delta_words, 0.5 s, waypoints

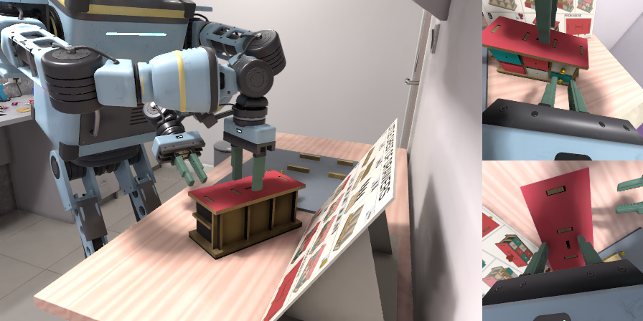R 20 294 721, 0 100 0, -60 -1 80, 57. L -92 321 784, 50 54 -68, -80 0 -59, 22. Base. Camera 426, 1 33 94, 100 -3 0

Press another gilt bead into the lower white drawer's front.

R right 12 down 9 away 8 tipaway 0 L right 23 up 51 away 32 tipaway 12 ccw 9 tipleft 11 B500500500
